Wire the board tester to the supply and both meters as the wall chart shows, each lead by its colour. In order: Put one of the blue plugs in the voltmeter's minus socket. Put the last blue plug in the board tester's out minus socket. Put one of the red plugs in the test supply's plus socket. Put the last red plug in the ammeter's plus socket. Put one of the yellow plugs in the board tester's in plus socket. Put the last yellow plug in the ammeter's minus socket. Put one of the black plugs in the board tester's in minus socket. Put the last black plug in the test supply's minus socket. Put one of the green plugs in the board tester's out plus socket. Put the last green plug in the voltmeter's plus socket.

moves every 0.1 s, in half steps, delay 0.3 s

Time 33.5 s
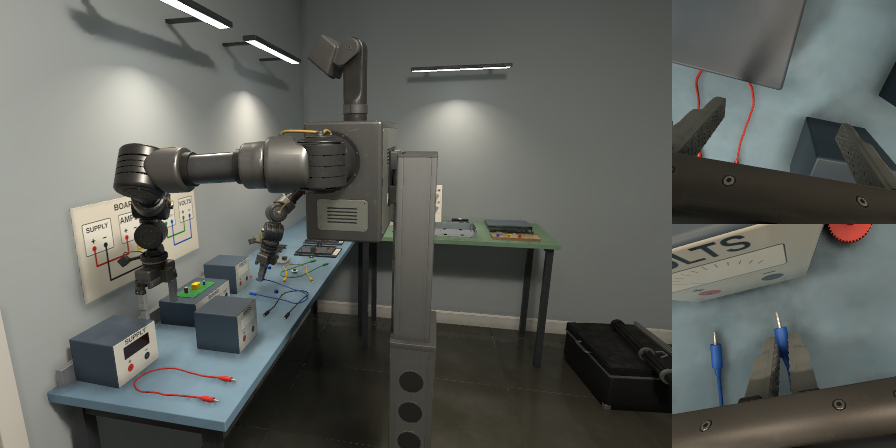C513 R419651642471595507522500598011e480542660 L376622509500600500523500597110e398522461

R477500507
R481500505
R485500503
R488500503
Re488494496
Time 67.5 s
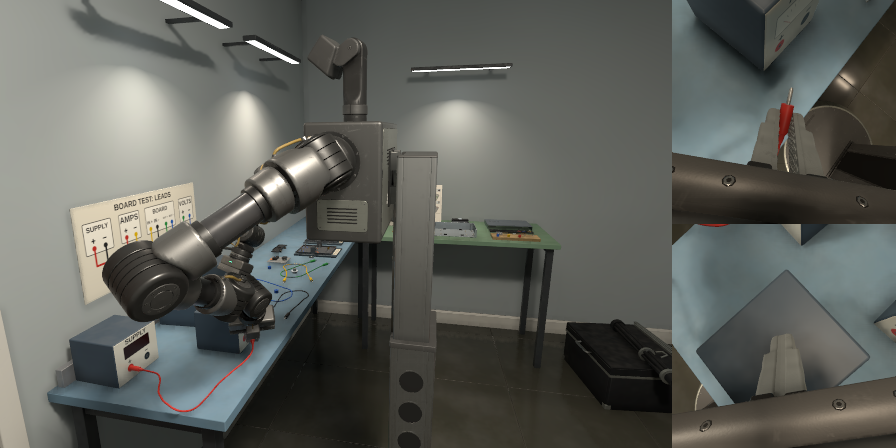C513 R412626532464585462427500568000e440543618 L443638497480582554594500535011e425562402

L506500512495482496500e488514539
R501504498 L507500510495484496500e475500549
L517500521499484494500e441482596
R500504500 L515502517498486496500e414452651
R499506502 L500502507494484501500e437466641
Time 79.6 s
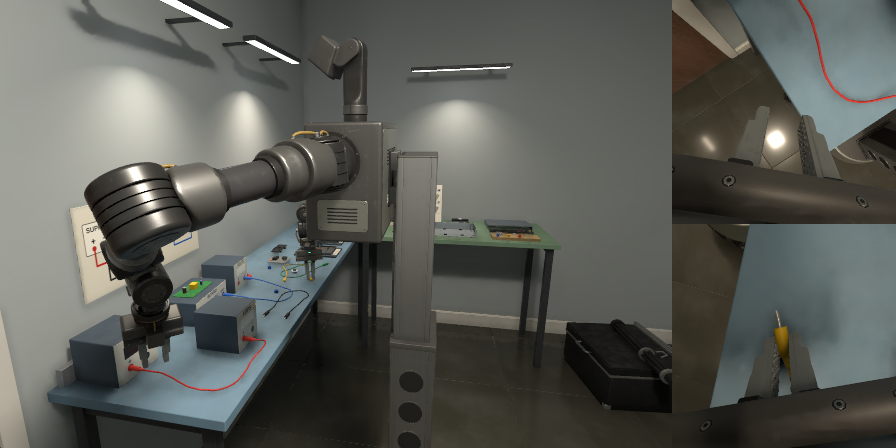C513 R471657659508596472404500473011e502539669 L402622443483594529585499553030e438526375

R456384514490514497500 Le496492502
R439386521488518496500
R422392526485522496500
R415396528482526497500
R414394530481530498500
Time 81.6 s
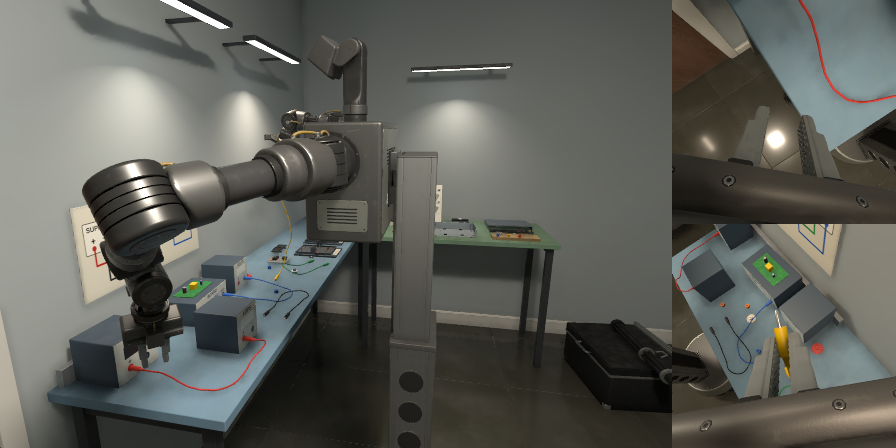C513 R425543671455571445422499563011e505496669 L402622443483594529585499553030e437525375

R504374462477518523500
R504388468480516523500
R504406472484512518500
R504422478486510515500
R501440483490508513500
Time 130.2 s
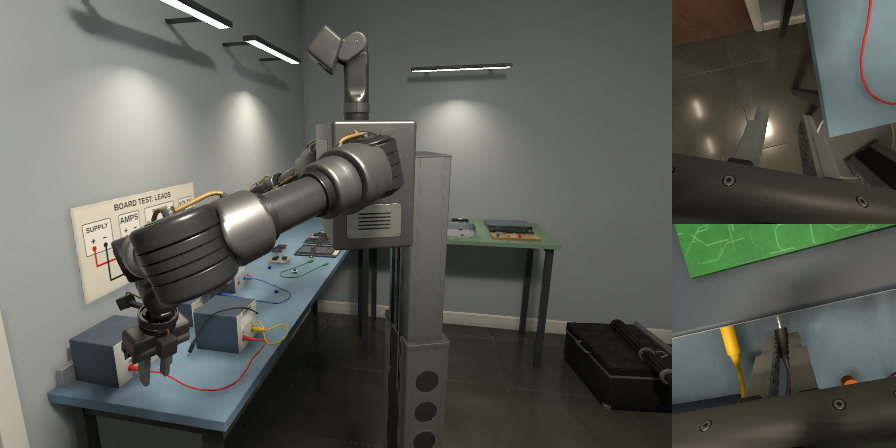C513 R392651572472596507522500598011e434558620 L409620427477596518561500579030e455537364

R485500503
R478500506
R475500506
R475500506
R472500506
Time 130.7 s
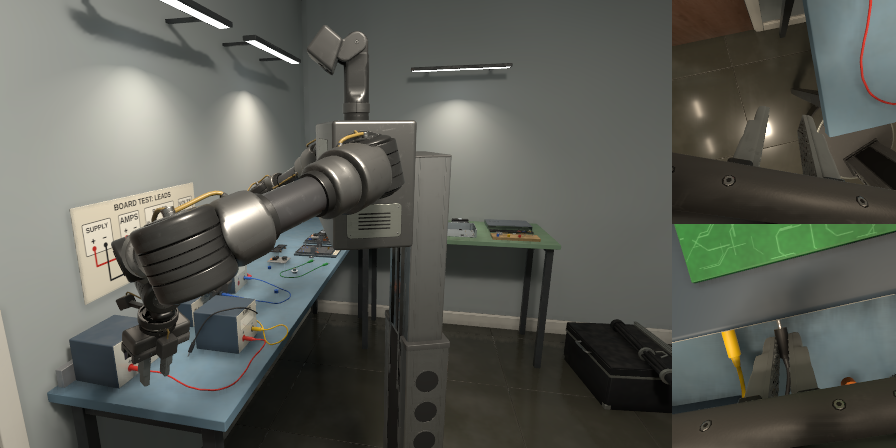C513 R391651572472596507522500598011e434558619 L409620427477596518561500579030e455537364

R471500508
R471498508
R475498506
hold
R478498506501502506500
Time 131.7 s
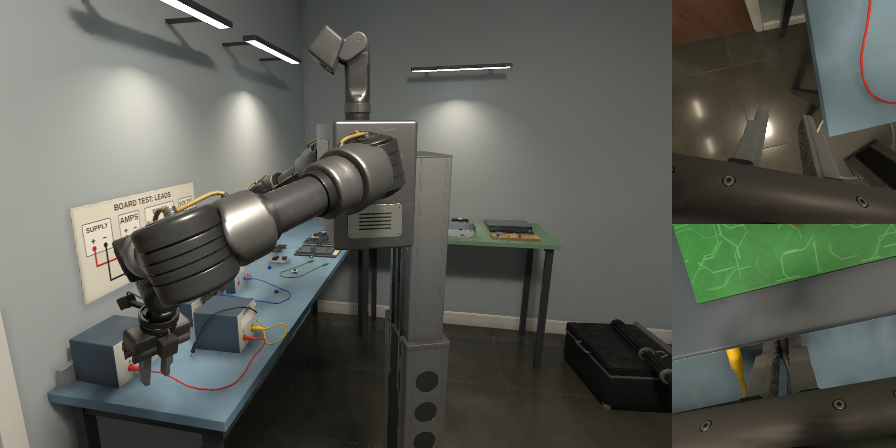C513 R388651572474596506522500598011e433558618 L409620427477596518561500579030e455537364

R500498500500500503519 L461518561531484453504
R501498498 L459518572538480448500
L460518578540480448500
L464518583541476451500
R504498501 L466520590541472451500
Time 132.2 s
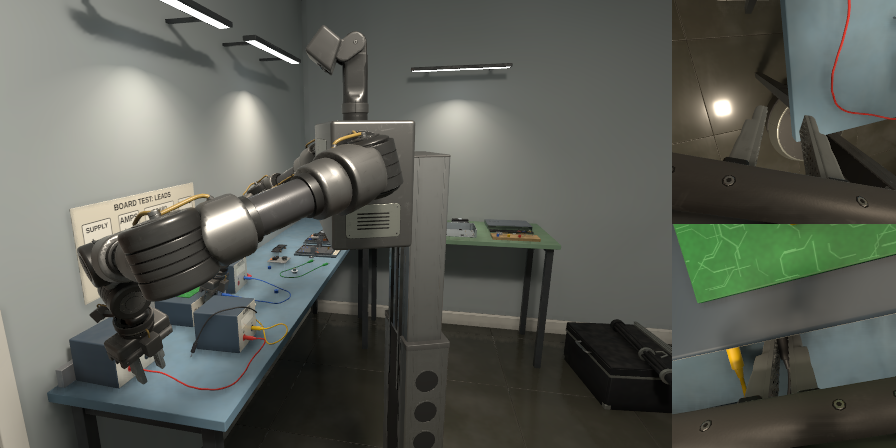C513 R388651572472596507523500597011e433558619 L402624437501594535549469582034e448539373

R516478499500494500500 L471524599537466452500
R531456496500488500500 L479528605533460454503e472550618
R550446491499470502500 L490532608525452458500e496562583
R569450493500452500500 L499534606519448459500e521574549
R578454517500438500500 L509538600512444459500
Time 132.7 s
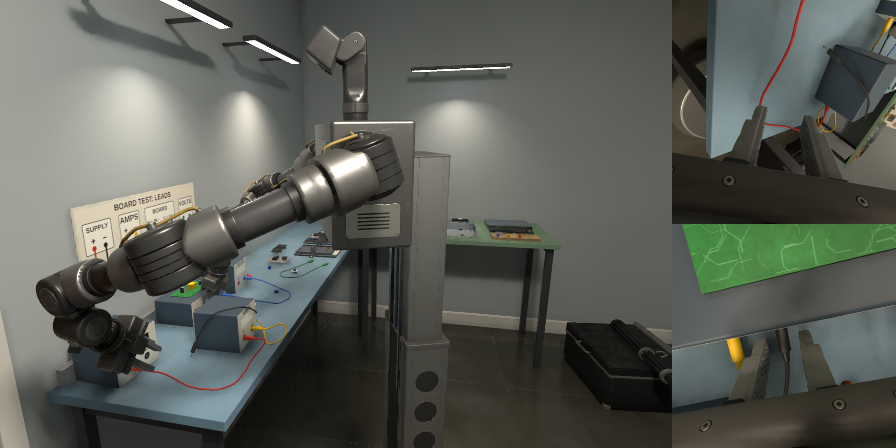C513 R390648572472596506520500598030e433558620 L394629459525570567508430571034e433549401

R577456547499434502500 L509538593505444458500
R570458579499436502500 L506536583499444459500
R566458594499442502500 L505530575497446458500
R560458602499444502500 L506528560498450460500
R560460599498446503500 L505524549498456463500
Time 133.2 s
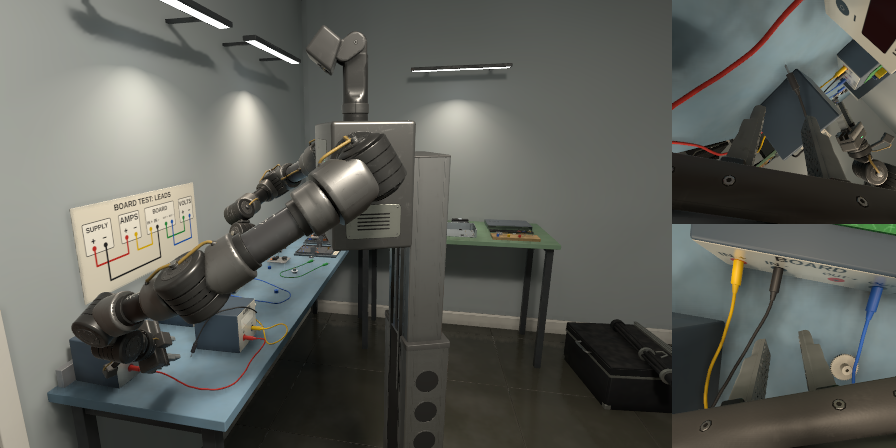C513 R407636577471595493476500597030e444549635 L395638485513554583453429553037e438567414

R554462590498450503500 L505520536500464467500
R549466581499456502500 L504516531502470471500
R540472569499464502500 L503512522501476478500
R533476558499470502500 L502508517501484486500
R527482544500476500500 L501504508500492493500
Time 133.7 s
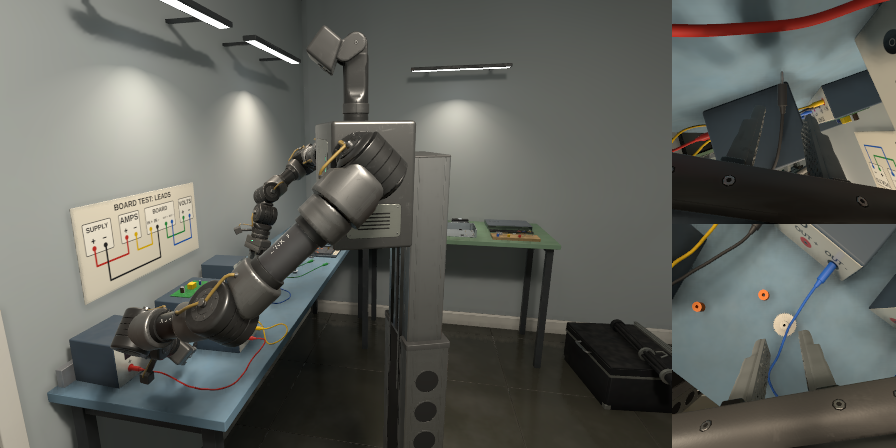C513 R422626601475595479436500577030e472529653 L397644499499553585418451529037e449582417

R520488530500482500500
R511494519
hold
hold
hold
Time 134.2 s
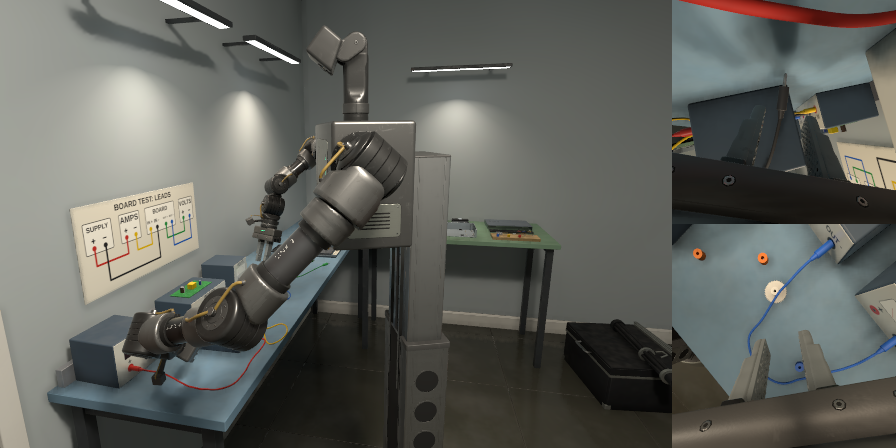C513 R429621613480594474420500560030e484517657 L397645502496552585411459521037e452586419

L501508511499498494495
L502516524497498490491
L500522533497500490500
R500500500 L500522533496500492500
L500520530498498493500
L500516523
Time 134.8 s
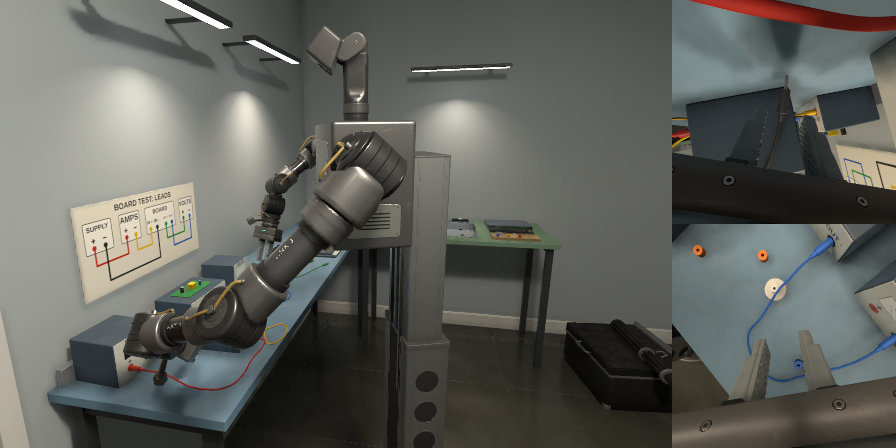C513 R429621613480594474420500561030e484517657 L397647504497553585410462520028e451585422

L499512517
L501508511498500499497
L500504507
hold
hold
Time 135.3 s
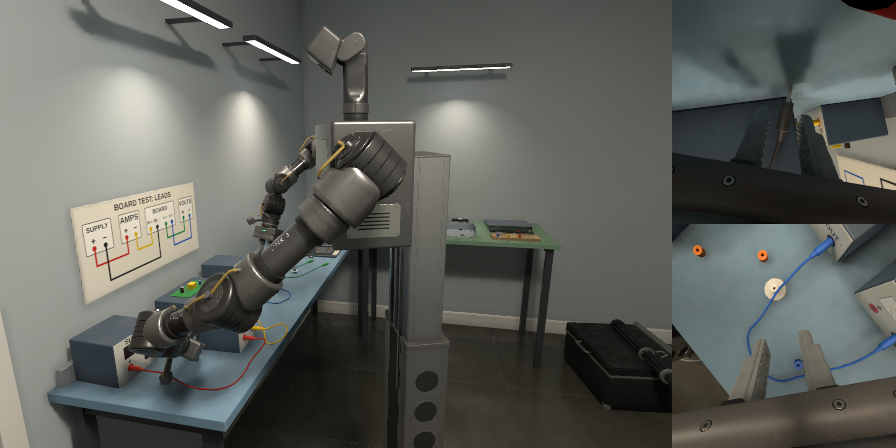C513 R429621613480594474420500561030e484517657 L397652511499554584408466520028e448583432

hold
L501500498502500501475
hold
hold
hold
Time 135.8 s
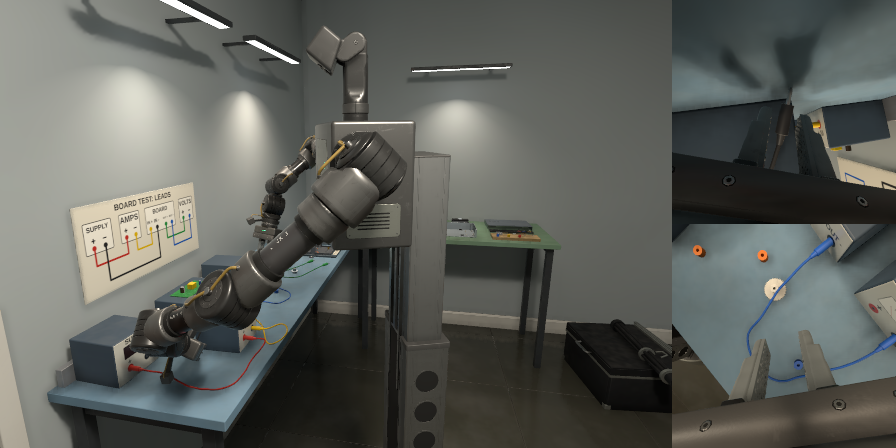C513 R429621613480594474420500561030e484517657 L397652512499555584408467520019e447582433

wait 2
L496490495493510510500
L494478488487522520500
L489464479483534535500
L488456473483540545500
L487444475485542552500
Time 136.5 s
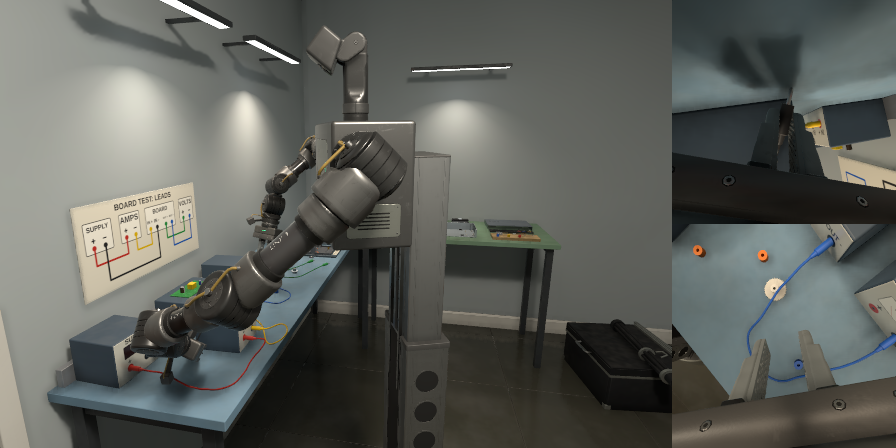C513 R429621613480594474420500561030e484517657 L397651511500556583410463525011e446581432

L490432477488542554500
L498416486490540558500
L509400495492536559500e501480427
L523388510496530558500e504480432
L534378521497526556500
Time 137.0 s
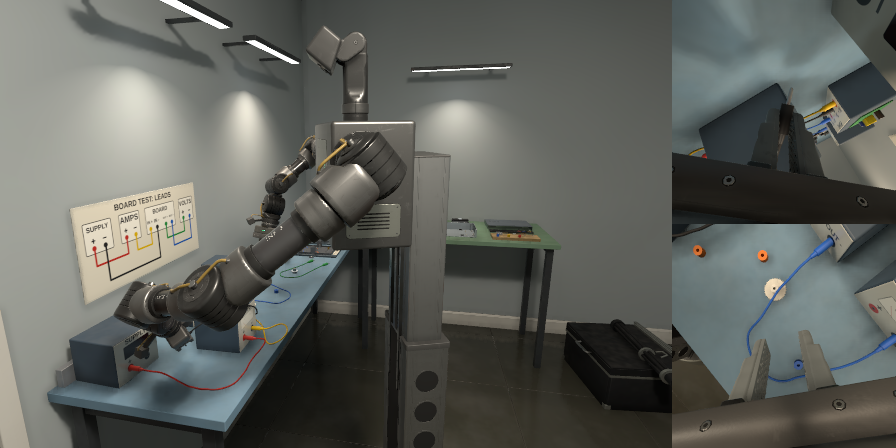C513 R429622613480594474420500561030e484517657 L394640506501567575440441554011e443576422

L541376532501520551500
L546376538505518549500
L552388553510514543500
L559402568515510537500
L565422586516506528500
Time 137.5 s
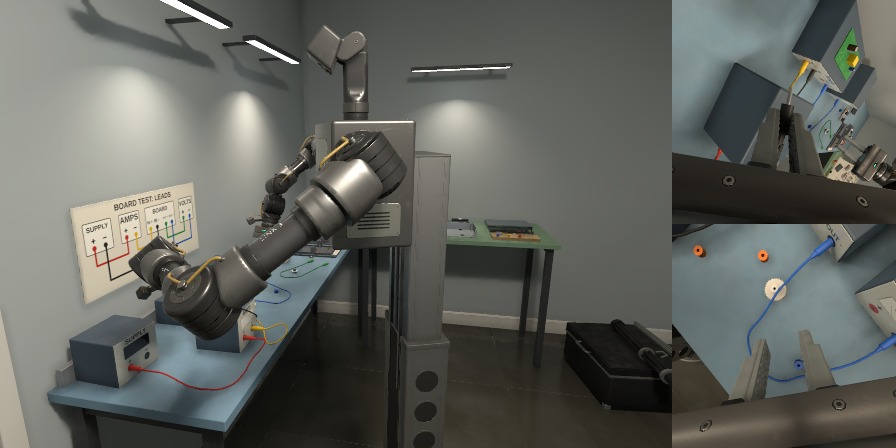C513 R429621613480594474420500561030e484517657 L399612508485567572489426567011e444572408

L569440597517502521500e504532556
L572450606518500516500e508538575
L572456606516498515500e516542583
L565460599514496511500e522540586
L561464588513496510500e528538582
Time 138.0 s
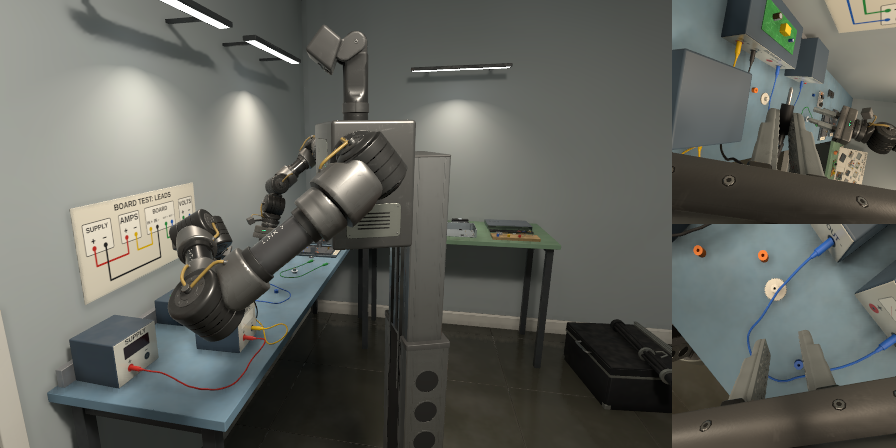C513 R429622613480594474420500561030e484517657 L416589529472552581518420557011e445577417

L551472572511498509500e530534569
L542476560511498506500e529530558
L532482547509498505500
L523484533
L514492518503500502500
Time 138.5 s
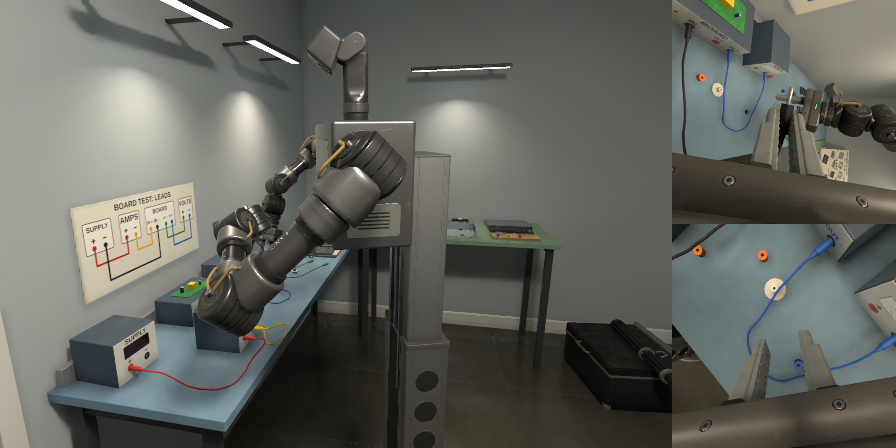C513 R429622613480594474420500561030e484517657 L430580549466541585524416549011e449584433

L505496506
hold
hold
hold
hold
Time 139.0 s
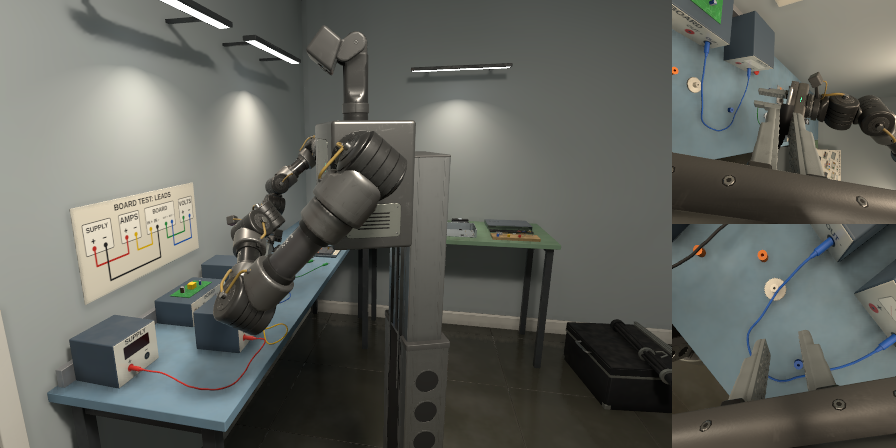C513 R429622613480594474420500561030e484517657 L435577557464536586525415546011e453588440

L474484498503498500500
L444468497507496498500
L411452494510492497500
L395442492511490499500e460460497
L382434492514490498500e457454497
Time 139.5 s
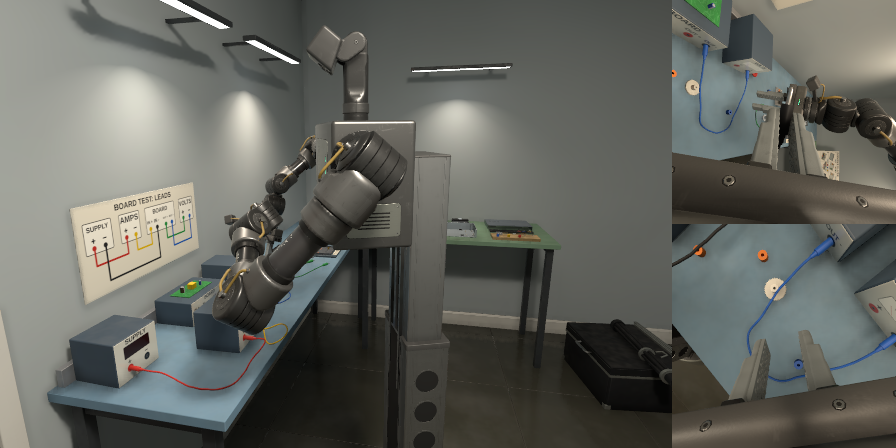C513 R429621613480594474420500561030e484517657 L431575557464535587525414545011e453588440

L381434491514490498500e460452499
L377442483512490501500e462454496
L377456473506490502500e465454490
L381486451496494505500e466456472
L390516433488498509500e473458456
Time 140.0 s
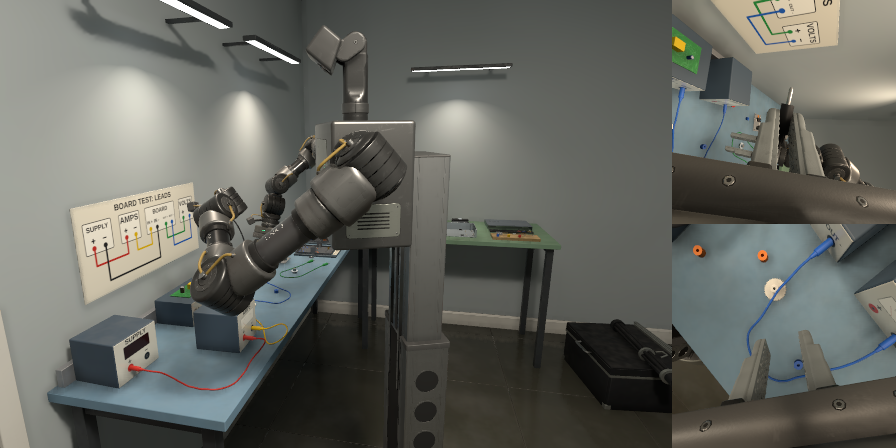C513 R429621613480594474420500561030e484517657 L404561555458527587520409538011e443577440

L401544416479502511500
L410560410475504513500
L418566409473506512500
L418570409470506512500
L417568411470504512500
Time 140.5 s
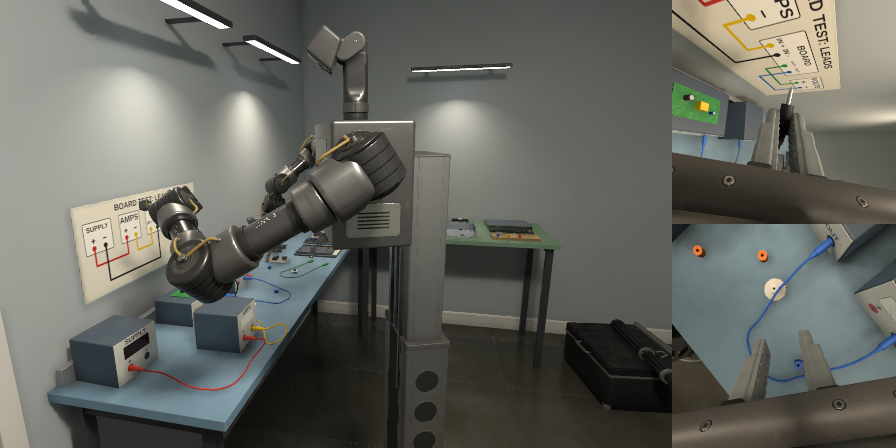C513 R429621613480594474420500561030e484517657 L377563541454531583525414545011e435567432

L417568411472504514500
L420568408472504514500
L428570407472502514500e486466479
L452576402471498515500
L486584401473494519500
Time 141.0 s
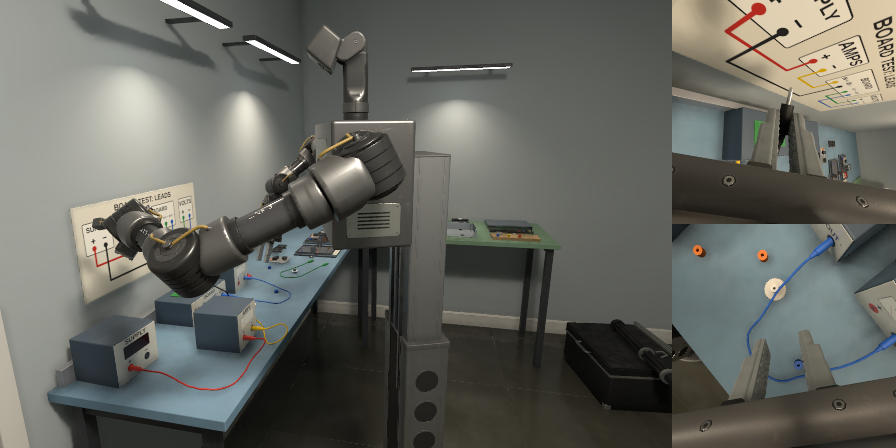C513 R429622613480594474420500561030e484517657 L354582516453546576538433564011e432557421

L532586409477490520500
L565578419481486521500
L586576425483484522500
L590576433483486519500e584568421
L591588454474490510500e565550449
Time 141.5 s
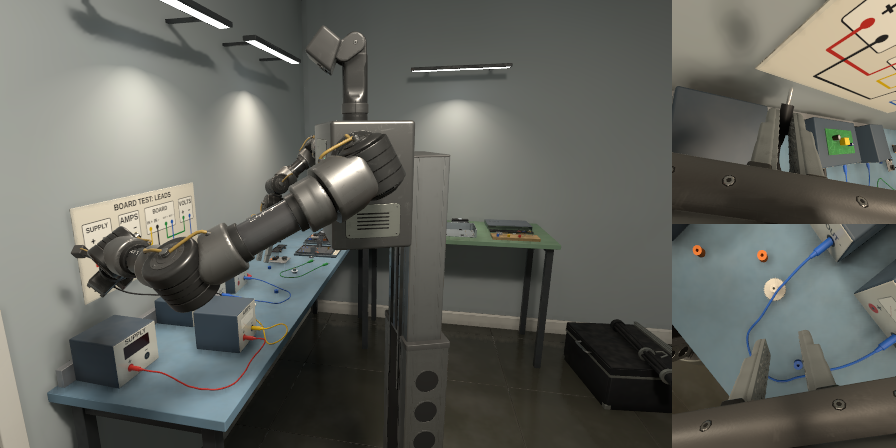C513 R429622613480594474420500561030e484517657 L352600495444553563542453578011e435560411

L588598477464492495500e534532486
L574600512454494475500
L559596535449494461500
L543592549450494457500
L533588546456492459500
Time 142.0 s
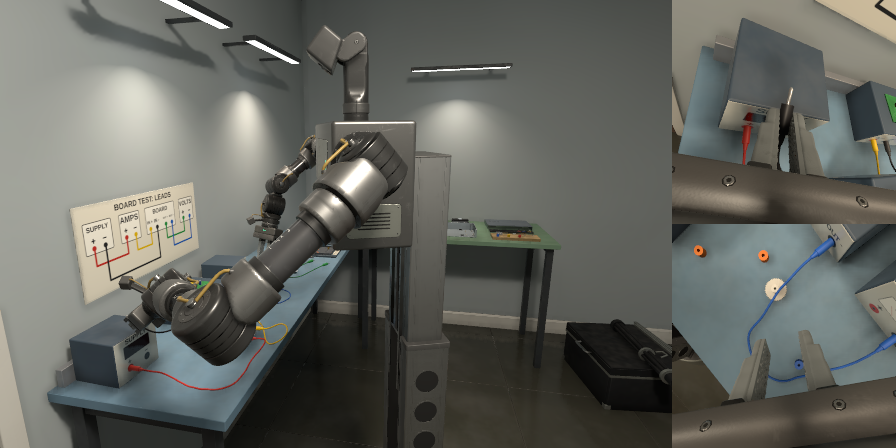C513 R429621613480594474420500561030e484517657 L375624484436565541536478591011e451576398

L522580537468494466500
L514572524478496476500
L504560511488496486500e493496558
L501544506
L499522502
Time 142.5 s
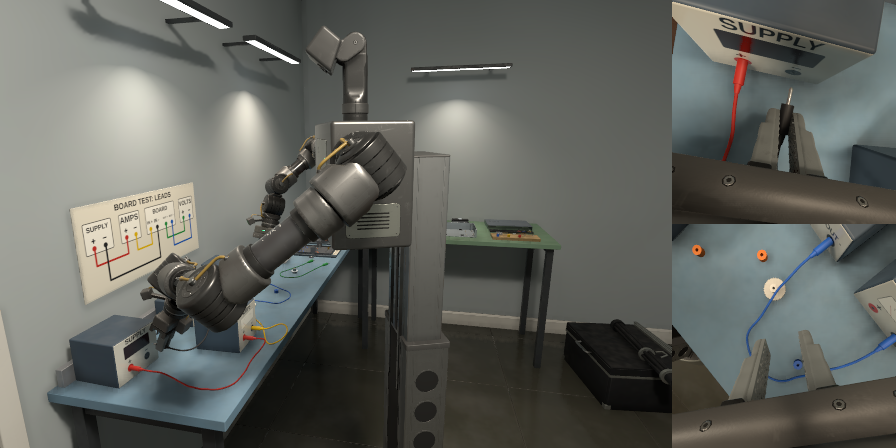C513 R429622613480594474420500561030e484517657 L382643493458589515528498596011e443576423

hold
L500500500
hold
hold
L492500501
L486502502
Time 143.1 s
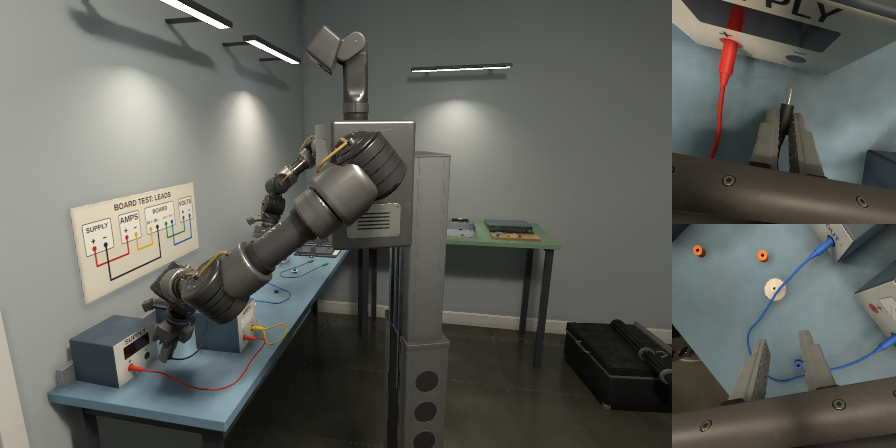C513 R429622613480594474420500561030e484517657 L383651494461591511527500596011e442577431

L481502505500502500500
L479504504
L479502504
L481500505
L482498504
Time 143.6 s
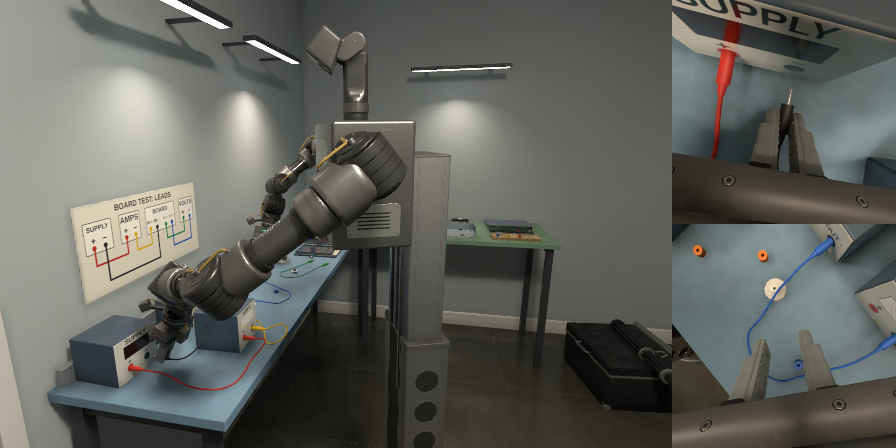C513 R429622613480594474420500561030e484517657 L380652495461591511527500596011e442576433

L485498503
L488500503
L489500504
hold
hold
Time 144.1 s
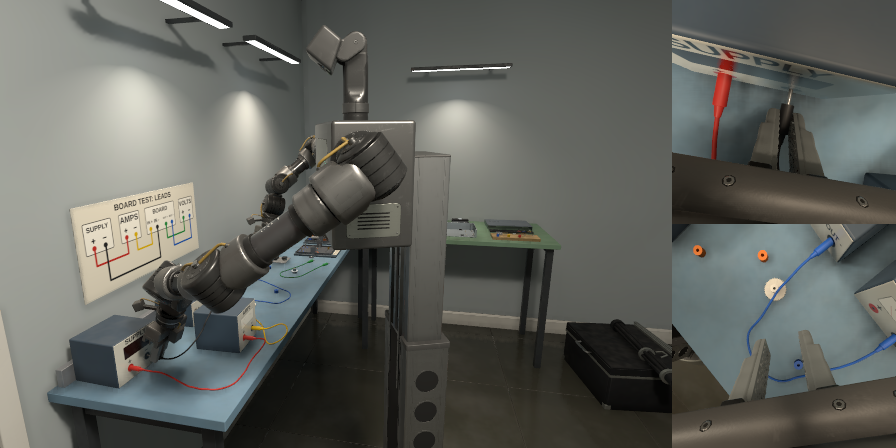C513 R429621613480594474420500561030e484517657 L376652496461592511527500596011e440573437

hold
L490498503
L486498505
L481498505
L480498507
L477498507
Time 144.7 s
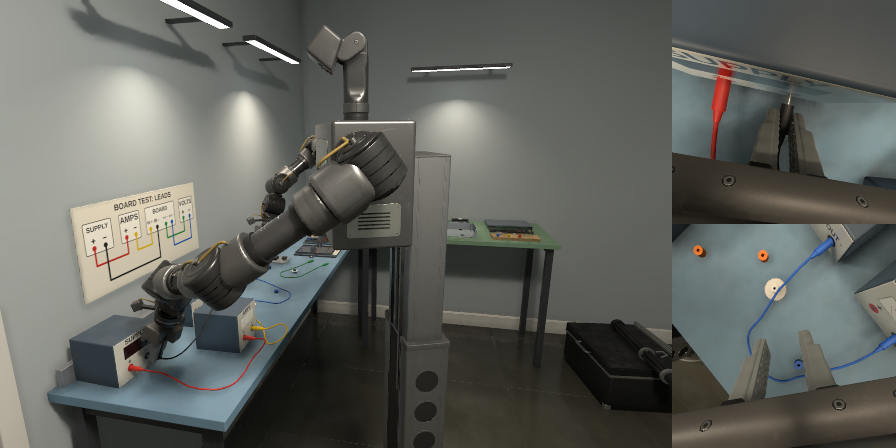C513 R429621613480594474420500561030e484517657 L374652496462592511527500596011e439573439

L477498507
L477498507
L475498509
L474498508
hold
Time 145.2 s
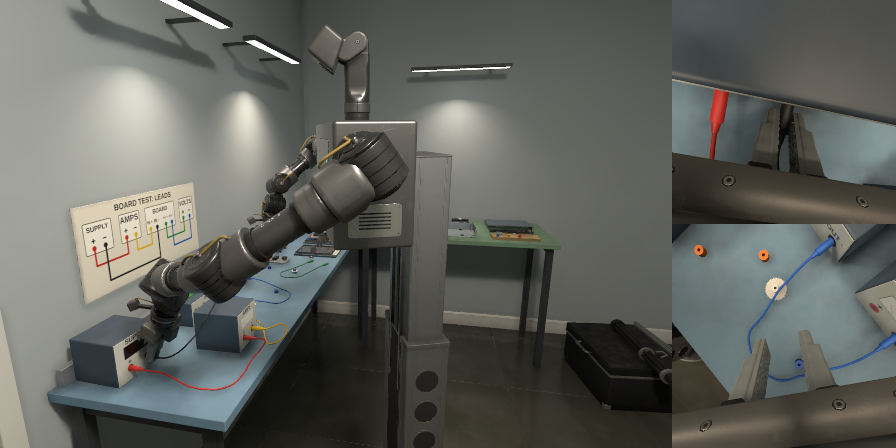C513 R429621613480594474420500561030e484517657 L372652497463592511527500596011e438571443

hold
hold
hold
L486498502
L492498501
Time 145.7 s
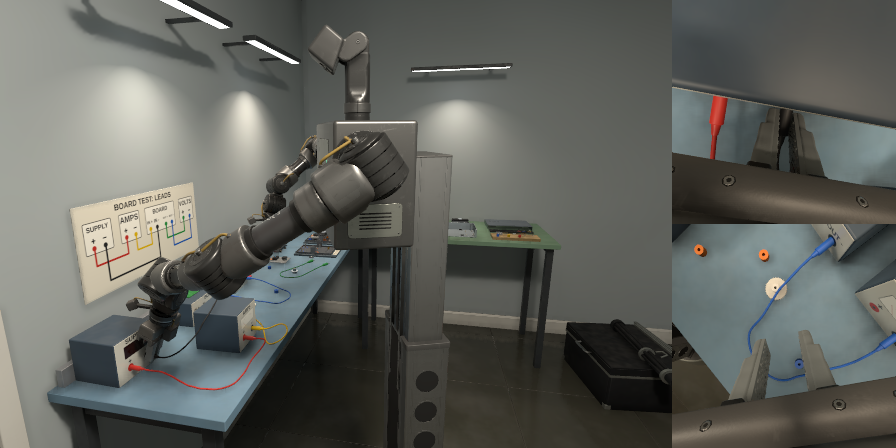C513 R429621613480594474420500561030e484517657 L372652497464593511527500596011e438570445

L497498500501500506500
L499500502501500506519
hold
hold
L501500498
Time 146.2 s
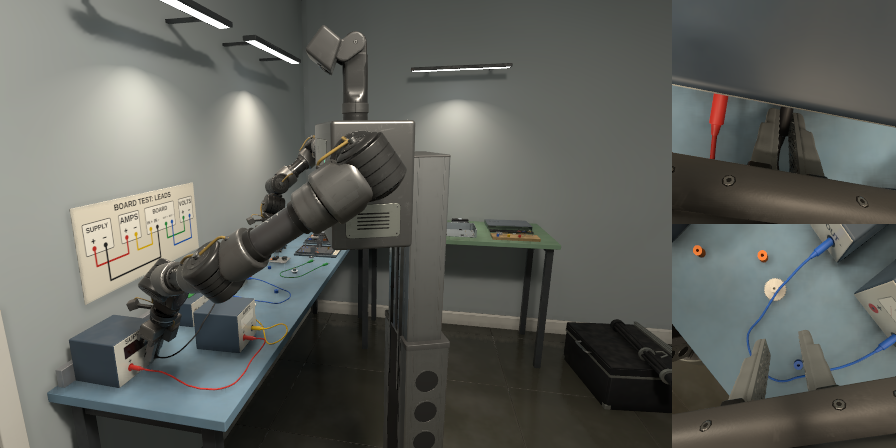C513 R429621613480594474420500561030e484517657 L372652497462592510527500596011e439571443

hold
hold
L503496500
L514478495
L529458492e496500459
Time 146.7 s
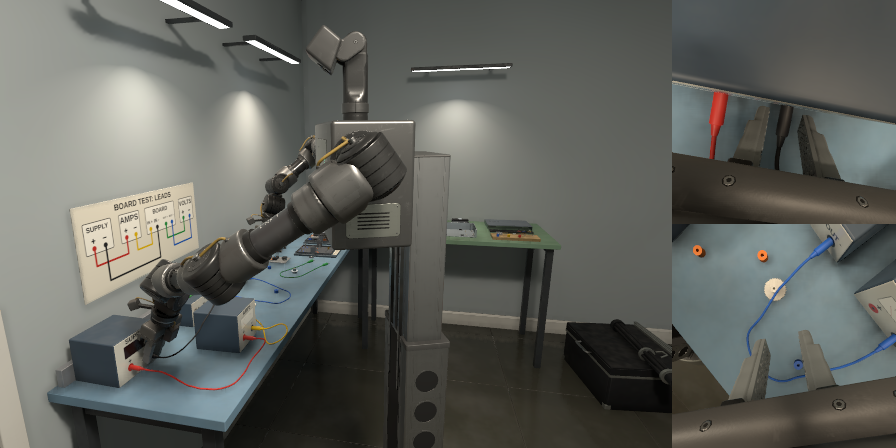C513 R429622613480594474420500561030e484517657 L372652497461591511527500596030e439571442

L552442485
L569432480
L559416480
L537400488e489482489
L515396497e466452504
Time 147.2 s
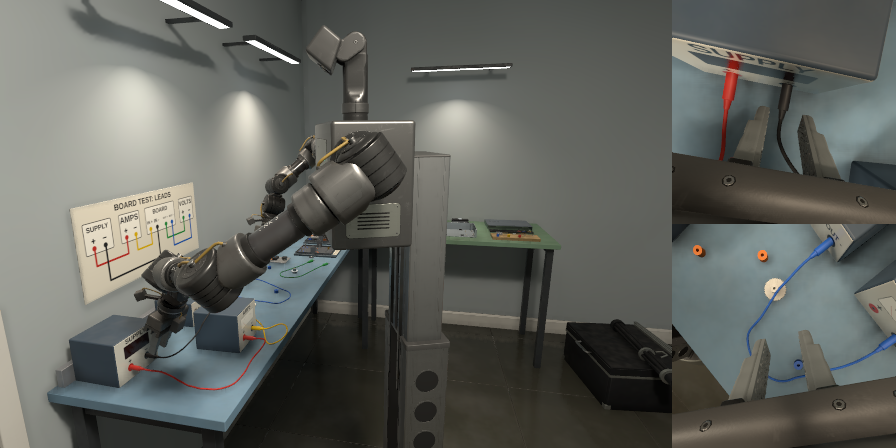C513 R429622613480594474420500561030e484517657 L379643496461591511527500596030e439572435

L504404501e451422505
L500420500e446402498
L500434500e452400496
L502450497e465420496
L502462497500500497500e478444499
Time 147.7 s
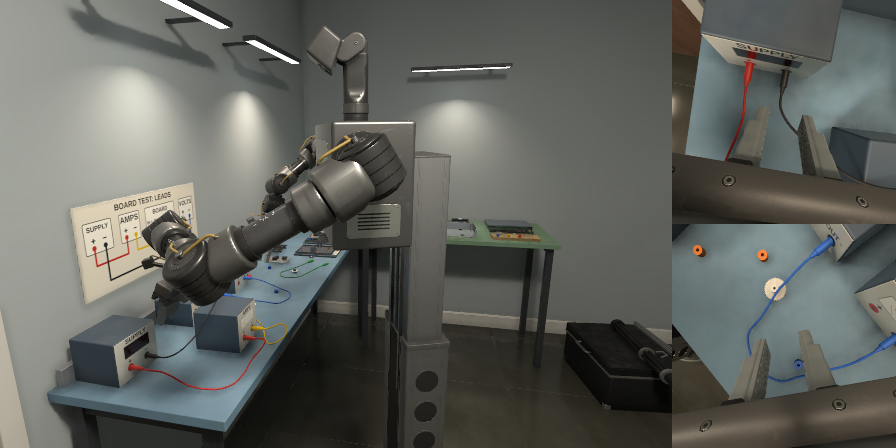C513 R429622613480594474420500561030e484517657 L386620494460591511527500596030e435566429

L501478498e487466500
Le494484501
hold
hold
hold
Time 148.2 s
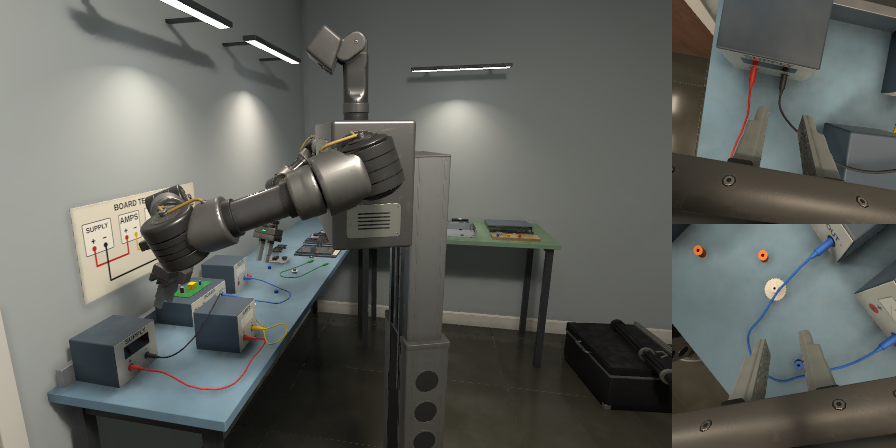C513 R429621613480594474420500561030e484517657 L386610493461591511527500596030e427548428

B500500498
B498500493
B496500485
B494500477
L503498502 B492500469
R503500502 B490500462
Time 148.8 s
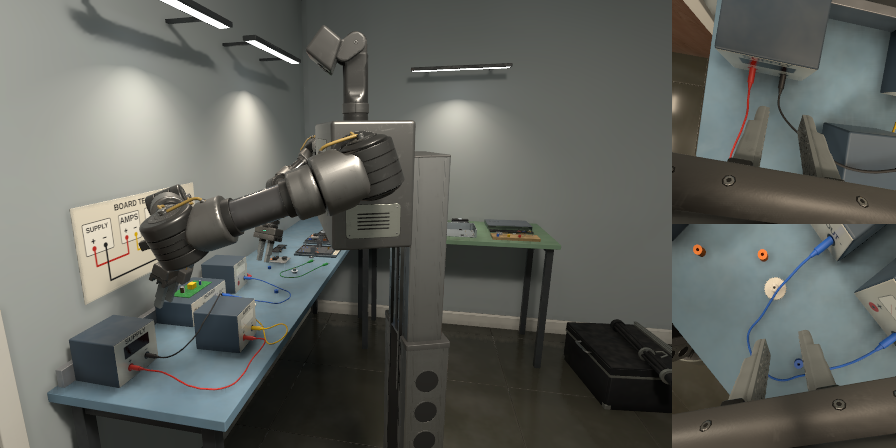C513 R430622614480594474421500561030e488517658 L386611495461592511528500596030e426548430

B488500454
B487501448
R503498500 L502498501 B485501441
R504498501 B483501437
L502498501 B482501432
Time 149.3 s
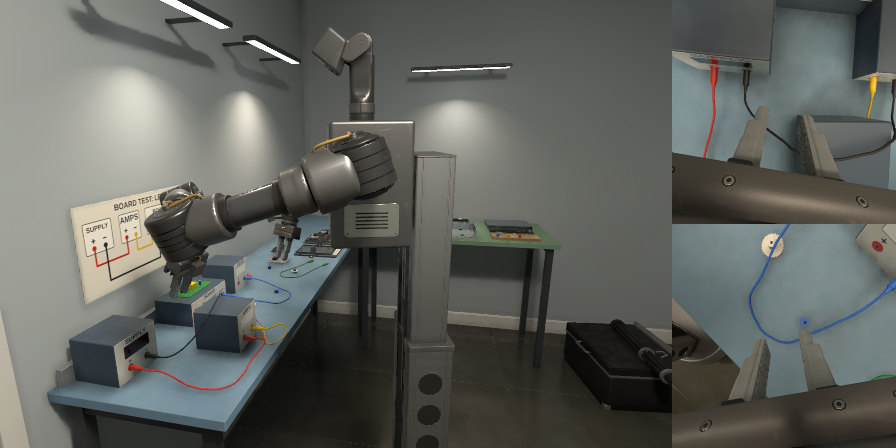C513 R448622625477594477429500570030e509517661 L391610511463592516539500592030e423548441

B481501427
B480502422
B479502419
B478502417
L503500500 B478502417
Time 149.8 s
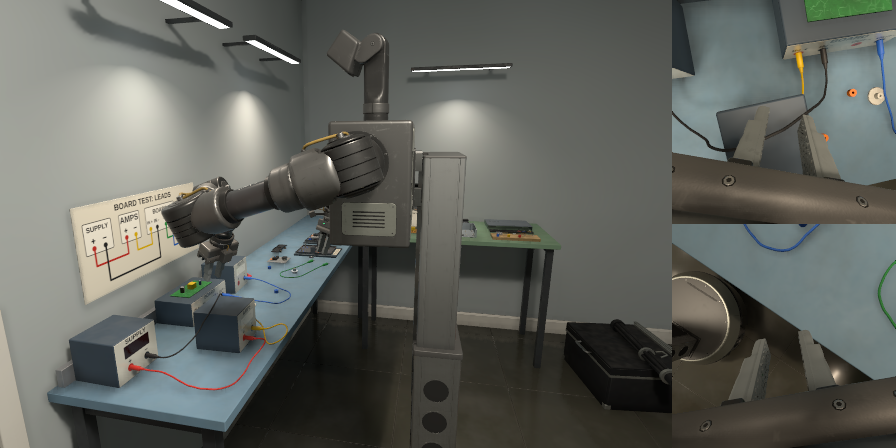C513 R489621640472594483447500585030e557517660 L406610544468592524560500580030e421548468

B478502416
B478502416
B478502417
B478502417
B479502418
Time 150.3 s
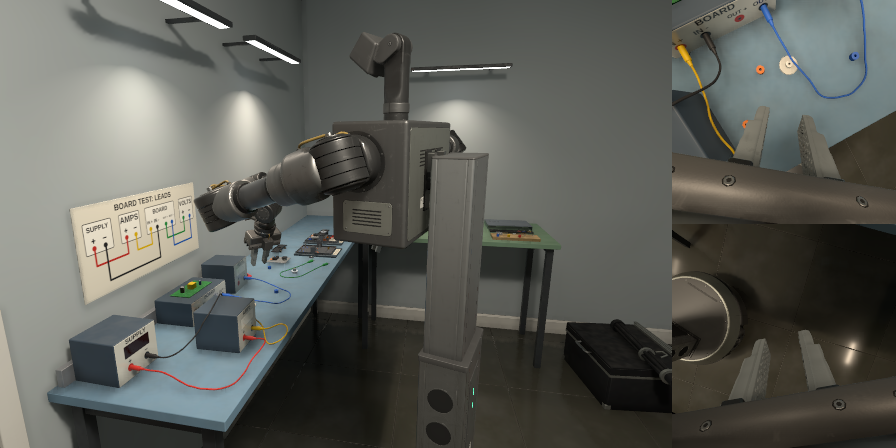C513 R545622644468594492476500597030e616517643 L437610578477592533582500558030e427548501

B480502422
B480502425
B481502431
B483502435
B485501440
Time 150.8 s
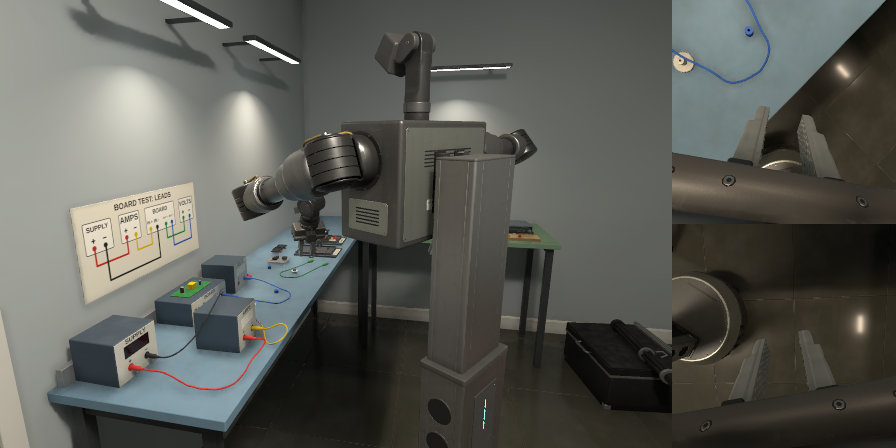C513 R599622631467594502507500600030e666517608 L476610601488592538595500530030e444548531

L496500499 B486501444
B487501450
B489501457
R497500500 B491501464
L497500500 B493501472
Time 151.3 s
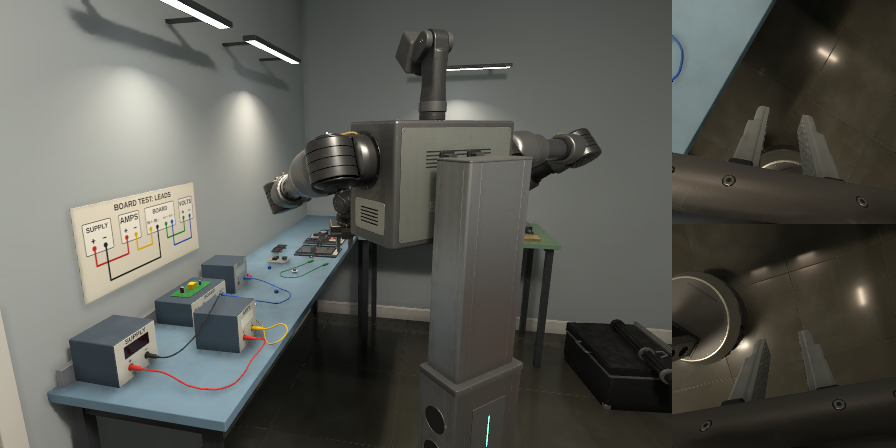C513 R636621610468594510530500595030e696517572 L509610610497592540600500507030e462548549

B495501480
B497501487
R496500502 L494500501
L496500499 B504501493
B512501485
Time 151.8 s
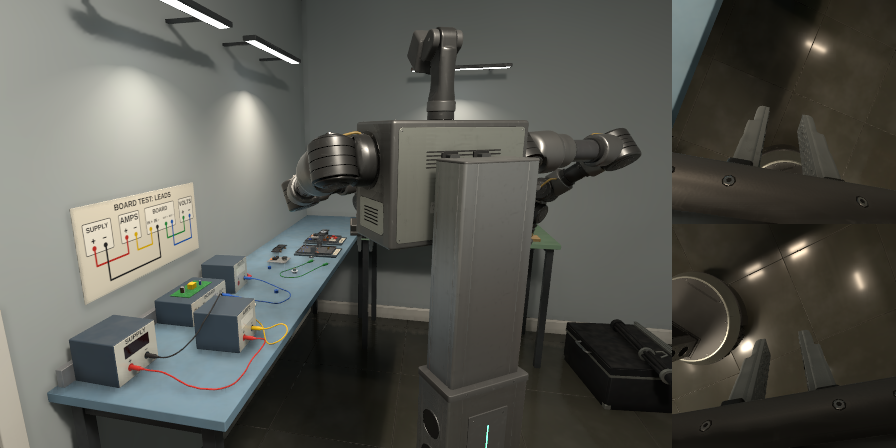C513 R653622596470594514541500591030e708517552 L527610611502592540600500495030e472548557

B521500472
R502502504 L501504506 B529500459
B537499449
L505502504 B544498440
B550497433
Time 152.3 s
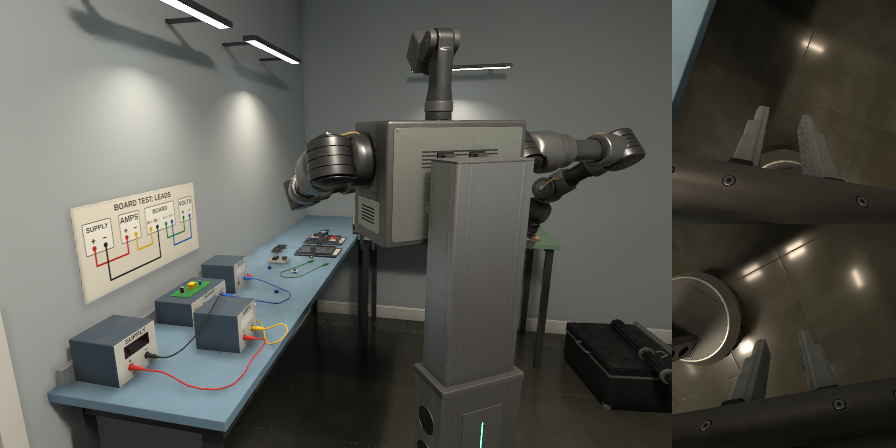C513 R656621596471594515545499589030e709517550 L530610616503591541600500491030e474548564

R501500498 B555496427
L502500501 B561495421
B564494418
B567494416
B568494416
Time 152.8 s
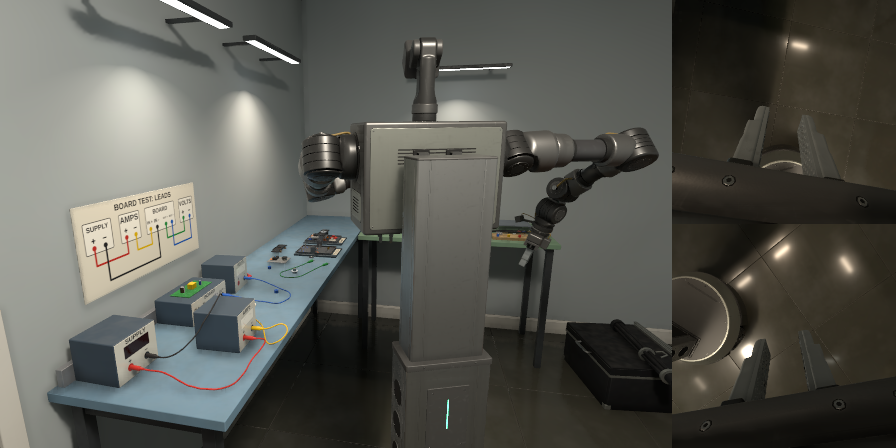C513 R674621598475594521564500577030e716517539 L556610646513591538595500469030e492548614

B569493416
B569493416
B567493419
B564494426
B561495430
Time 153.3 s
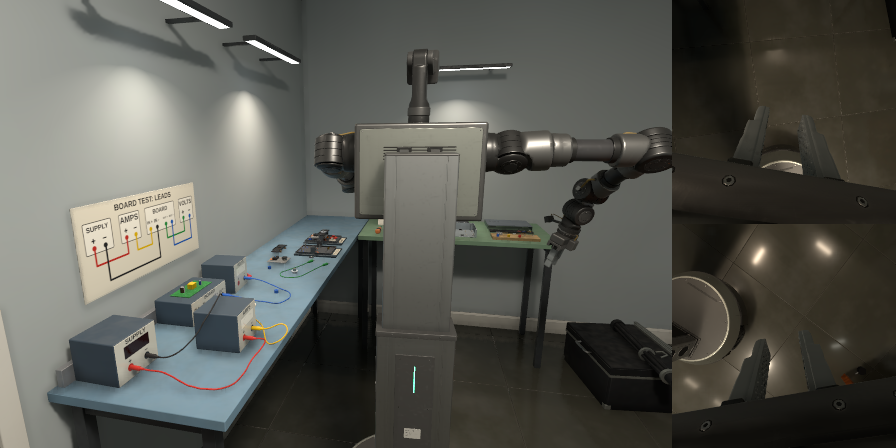C513 R696621595481594527583500557030e720517528 L596610674522592533583500444030e521548655

B556495436
B550496441
B545496449
R498498499 L497498498 B538497459
B530497466
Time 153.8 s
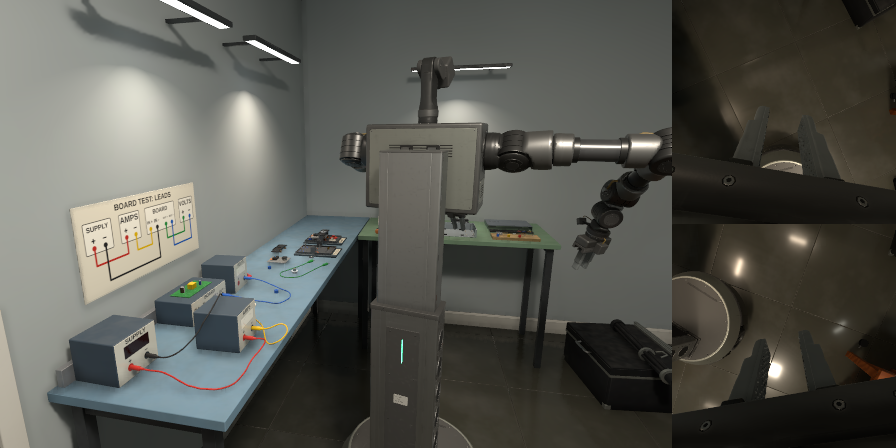C513 R716622586490594531595500531030e720517516 L643611690531592526564500423030e565548693

R499498502 B521498477
B514498487
R496498499 L493496500
B501498504
B501498511
